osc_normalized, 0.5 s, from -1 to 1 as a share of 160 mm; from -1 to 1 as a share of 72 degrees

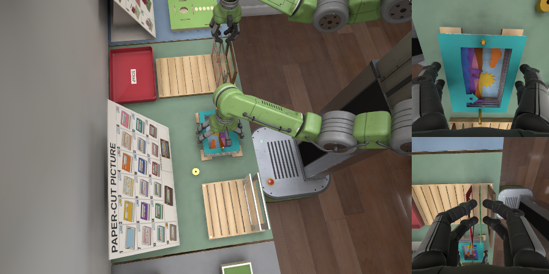R 429 -324 162, 0 0 -100, -100 -1 0, 9, tips 19 -13 147, 18 12 147, -18 12 146, -18 -12 146. L 481 16 42, 1 2 -100, 100 0 1, 126, tips 18 79 144, 18 -79 144, -18 -79 144, -18 79 144. Base. Camera 621 342 941, -9 -34 -94, -99 13 5

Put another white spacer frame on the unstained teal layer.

[0.000, 0.000, 0.000, 0.000, 0.000, 0.000, 0.86, 0.000, 0.000, 0.000, 0.000, 0.000, 0.000, 0.000, 0.000, 0.000, 0.000, 0.000, 0.000, -0.010, 0.097, 0.282, -0.019, 0.007, 0.000, -0.82, 0.000, -0.081, 0.016, 0.000, 0.105, 0.013, 0.000, 0.103, 0.014, 0.000, -0.113, 0.017, 0.000, 0.000, 0.000]
